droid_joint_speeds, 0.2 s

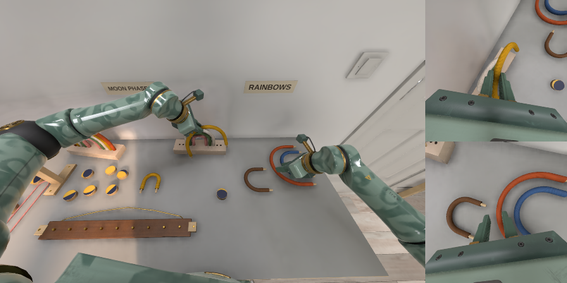R joints 34 46 -35 110 -152 85 -26, 507 -220 58, 38 33 -87, 65 -76 0, 26. L joints 79 44 -73 110 -141 79 -23, 558 126 180, 46 -33 -83, -84 -45 -28, 14. Torso joints 299. Base. Camera 160 12 553, 67 10 -74, 15 -99 0

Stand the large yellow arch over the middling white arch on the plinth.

[0.00, 0.00, 0.00, 0.00, 0.00, 0.00, 0.00, 0.76, 0.15, 0.06, -0.19, 0.07, -0.13, -0.06, -0.51, 1.00, 0.000, 0.000, 0.000, 0.00]
